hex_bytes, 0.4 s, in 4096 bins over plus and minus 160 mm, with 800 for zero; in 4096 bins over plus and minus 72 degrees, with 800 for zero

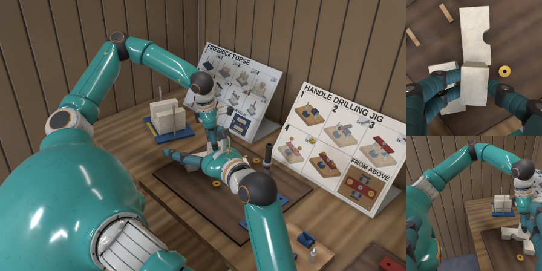R -15 533 739, -51 14 85, 86 1 51, 126, tips 0 -75 146, 12 74 147, -12 74 147. L 39 760 1046, 18 98 2, 11 0 -99, 26, tips 0 21 144, 12 -21 146, -12 -21 146. Base. Camera 895, 0 57 82, 100 0 0

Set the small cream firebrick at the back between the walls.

80080080080080080000080080080080080080080080080076159973285A806642E9E800800800800800800800800800800800800
